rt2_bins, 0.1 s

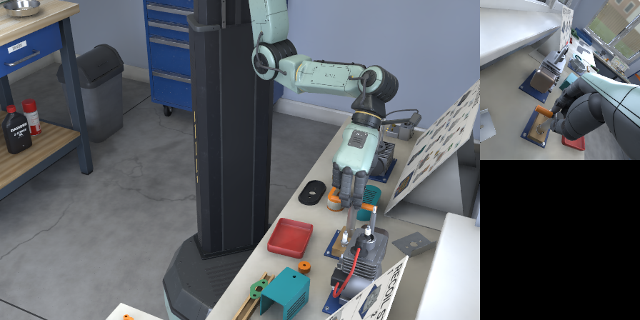R 579 69 128, 3 -2 -100, 67 -74 4, 11, tips 20 39 149, 31 69 150, 8 71 150, -13 52 68. Camera 1486 -505 887, -80 27 -53, 31 95 0

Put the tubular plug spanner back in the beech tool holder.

0 128 128 128 128 128 128 231 128 125 128 128 129 128 128 129 128 128 128 128
